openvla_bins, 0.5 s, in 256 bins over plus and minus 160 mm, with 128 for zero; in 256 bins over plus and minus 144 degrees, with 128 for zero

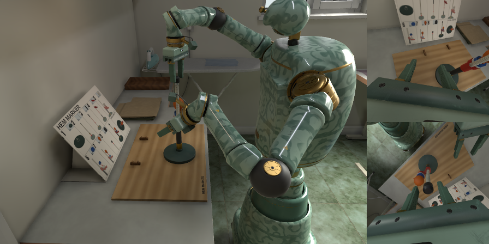R -25 -177 981, 2 87 49, -50 44 -75, 48. L -62 28 913, -63 37 69, 54 -43 72, 57. Base. Camera 713, -3 -87 -49

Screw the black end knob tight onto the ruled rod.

128 116 122 128 128 128 110 128 128 128 128 128 128 132 128 128 128
